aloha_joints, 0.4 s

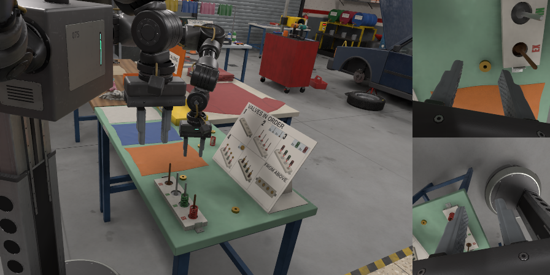R joints 139 41 -126 128 -68 28 -129, 419 -291 412, 0 0 -100, -87 -50 0, 36. L joints 90 26 -114 116 -68 -11 105, 432 187 143, 0 0 -100, -95 -31 0, 46. Torso joints 848. Base. Camera 593 -883 697, -10 91 -41, 98 16 11
[1.571, 0.458, -1.998, 2.022, -1.183, -0.184, 1.840, 0.42, 2.433, 0.709, -2.192, 2.230, -1.179, 0.488, -2.250, 0.33, 0.848, 0.000, 0.000, 0.000]

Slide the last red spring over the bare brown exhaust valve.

[1.609, 0.686, -2.049, 2.077, -1.153, -0.190, 1.749, 0.42, 2.442, 0.708, -2.190, 2.226, -1.184, 0.499, -2.254, 0.33, 0.843, 0.000, 0.000, 0.001]
